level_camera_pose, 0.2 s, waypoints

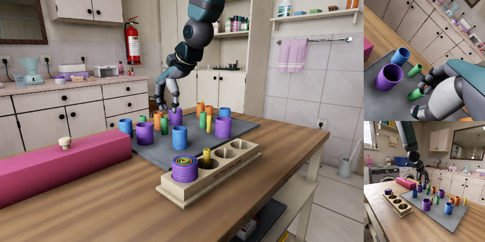R -44 162 648, 1 100 0, -67 1 74, 33, tips 15 23 124, 24 71 125, 6 71 126. Camera 274, -1 30 95, 100 2 0
R489540412501600500433501574033t500500500i500500500m500500500

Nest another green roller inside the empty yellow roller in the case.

R485542421500600500434500575033i500499500
